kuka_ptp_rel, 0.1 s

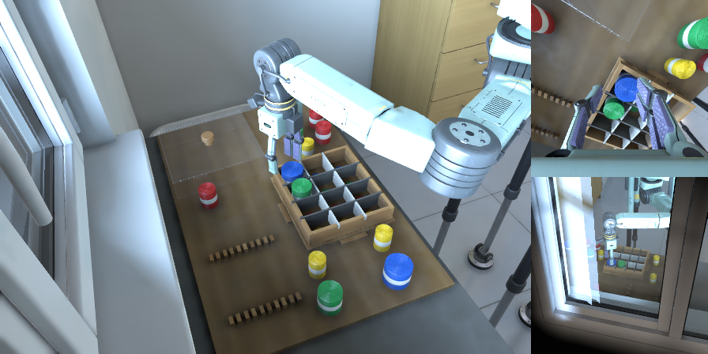R joints -36 99 82 106 80 95 -7, 683 -145 108, 0 0 -100, -90 -44 0, 55. Torso joints 619. Base. Camera 950 540 781, -22 -68 -70, -93 37 -7

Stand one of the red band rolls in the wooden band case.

PTP_REL {A1 2.35, A2 0.02, A3 0.54, A4 -5.22, A5 0.55, A6 0.31, A7 4.43}
GRIP(54.4)
